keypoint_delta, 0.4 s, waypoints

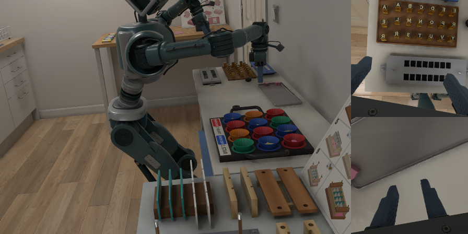R 319 473 1627, -1 100 0, -16 0 -99, 35. L 140 335 2053, 37 93 -6, -15 0 -99, 110. Base. Camera 1403, -4 35 94, 100 10 0

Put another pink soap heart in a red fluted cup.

R542511581506501498496501501 L500500500500500500500500500 B500500500
